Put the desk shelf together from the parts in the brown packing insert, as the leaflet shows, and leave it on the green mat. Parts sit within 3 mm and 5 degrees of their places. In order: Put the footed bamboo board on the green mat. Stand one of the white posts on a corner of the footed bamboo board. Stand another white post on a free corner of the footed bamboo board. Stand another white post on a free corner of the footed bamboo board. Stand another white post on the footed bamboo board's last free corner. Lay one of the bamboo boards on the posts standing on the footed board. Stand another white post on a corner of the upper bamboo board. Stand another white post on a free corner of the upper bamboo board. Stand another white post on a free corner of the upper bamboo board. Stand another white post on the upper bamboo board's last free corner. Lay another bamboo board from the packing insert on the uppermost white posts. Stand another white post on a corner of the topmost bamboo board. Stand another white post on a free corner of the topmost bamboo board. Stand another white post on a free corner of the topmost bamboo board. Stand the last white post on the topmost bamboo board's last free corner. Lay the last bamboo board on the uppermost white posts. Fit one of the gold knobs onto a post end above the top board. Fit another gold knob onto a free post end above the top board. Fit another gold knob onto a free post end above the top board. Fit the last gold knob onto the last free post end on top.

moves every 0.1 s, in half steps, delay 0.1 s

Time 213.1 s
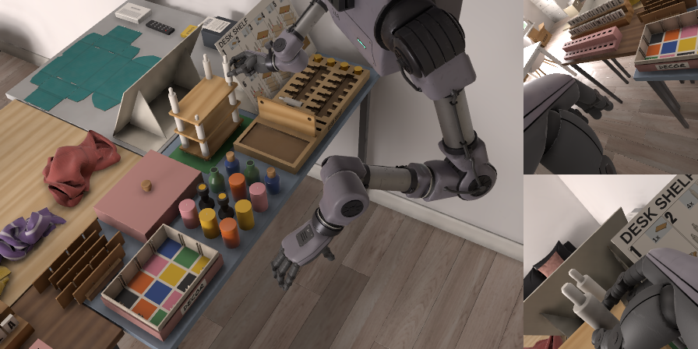C548 R446783614410530468470514595009t517530624i522563625m505545562r488543555l472540551e544707630 L498763416508600496597493524096t515512623i526395624m505394625r484394622l460398603e589738452

hold
R500500500503500500500t503521492
R501500501506500503500
R501502501508500503500
R500502500507500502500
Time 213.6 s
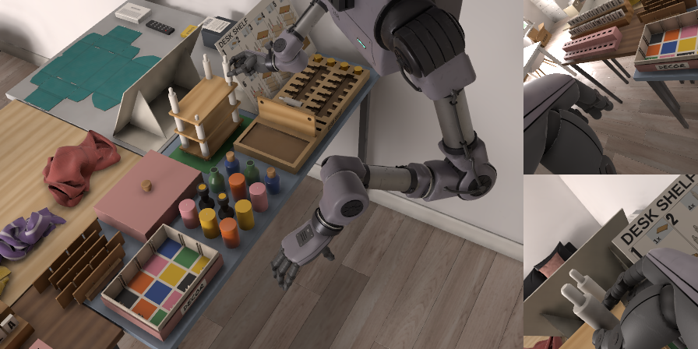C548 R446783614410530468470512595009t516530624i522563625m505545562r488543555l472540551e544707630 L498763416508600496597493524096t515512623i526395624m505394625r484394622l460398603e589738452

R499500501507500502500
R500502503507500502500
R501506501504500502500
R501510499
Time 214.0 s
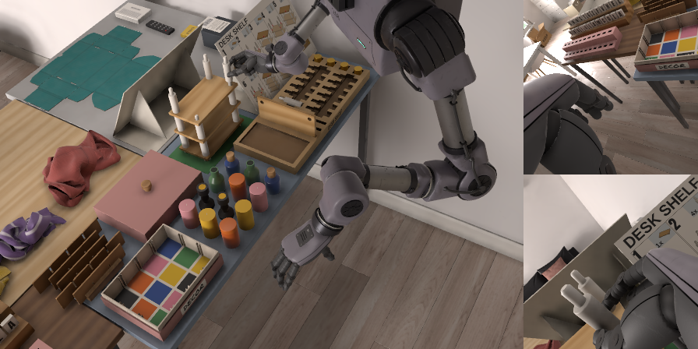C548 R446783614410531470470506595009t515531624i522563625m505545562r488543555l472540551e545709628 L498763416508600496597493524096t515512623i526395624m505394625r484394622l460398603e589738452

R500510500
R500510500
R500512500
R500512500
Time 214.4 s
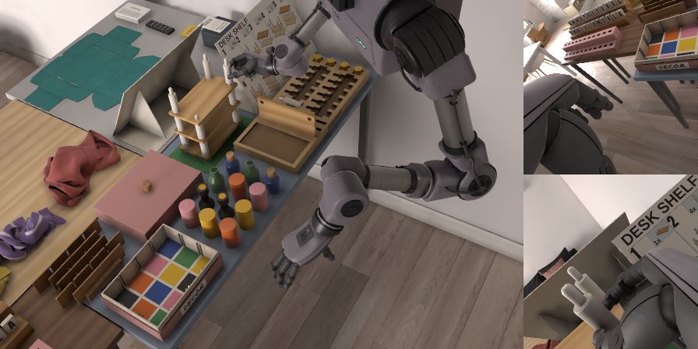C548 R446785614410531470470505595009t516530624i522563625m505545563r488543555l472540551e546711626 L498763416508600496597493524096t515512623i526395624m505394625r484394622l460398603e589738452

R500510500
R500510500
R500508500
hold
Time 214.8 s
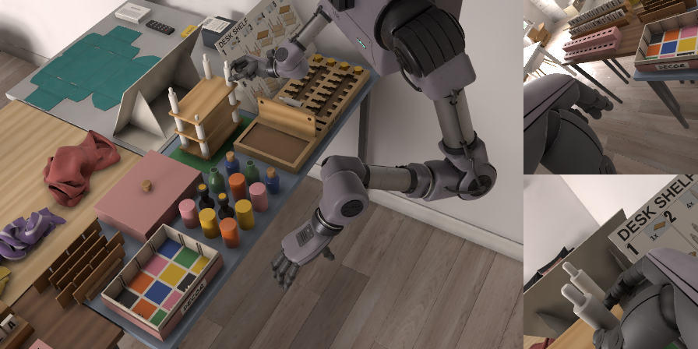C548 R446788614410530470470505595009t516530624i522563625m505545563r488543555l472540551e547713624 L498763416508600496597493524096t515512623i526395624m505394625r484394622l460398603e589738452

R500500500
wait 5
Rt502515496i499485495
Rt501504499i500495499
Rt500499500i500501500
R500500500
Ri500501500
